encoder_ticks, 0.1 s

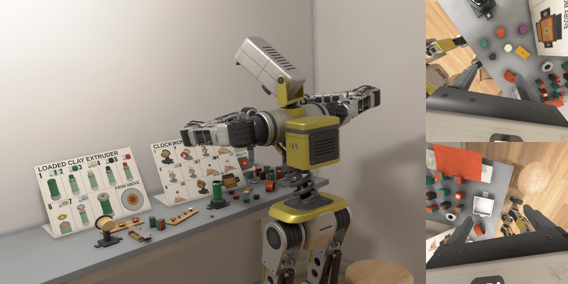R joints 128 79 -124 124 -83 89 -80, 340 -330 195, 0 0 -100, -84 -54 0, 110. L joints 82 12 -80 107 85 -100 -33, 345 -17 172, -1 1 -100, 81 -59 -1, 82. Torso joints 468. Base. Camera -1178 1025 645, 85 -48 -20, -50 -86 -8
3504,2945,633,3458,1105,3056,1140,110,2982,2187,1133,3261,3016,909,1674,82,468,0,0,2048

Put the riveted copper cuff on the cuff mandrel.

3504,2946,633,3458,1105,3055,1140,110,2984,2082,1120,3153,2996,924,1620,82,468,0,0,2048
